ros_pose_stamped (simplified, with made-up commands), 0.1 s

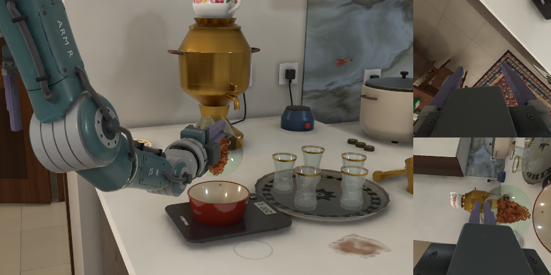R 466 -251 188, 100 3 8, 8 4 -100, 8. L 242 -1 219, 0 0 -100, 0 -100 0, 80. Camera -350 -593 419, 88 40 -27, 41 -91 1
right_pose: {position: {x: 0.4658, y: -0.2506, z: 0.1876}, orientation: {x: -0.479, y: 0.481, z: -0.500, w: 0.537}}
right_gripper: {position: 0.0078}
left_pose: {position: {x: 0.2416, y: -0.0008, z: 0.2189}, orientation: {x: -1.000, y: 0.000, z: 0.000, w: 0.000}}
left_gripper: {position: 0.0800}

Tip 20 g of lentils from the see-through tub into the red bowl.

right_pose: {position: {x: 0.4661, y: -0.2505, z: 0.1883}, orientation: {x: -0.478, y: 0.481, z: -0.501, w: 0.538}}
right_gripper: {position: 0.0003}
left_pose: {position: {x: 0.2418, y: -0.0008, z: 0.2190}, orientation: {x: -1.000, y: 0.000, z: 0.000, w: 0.000}}
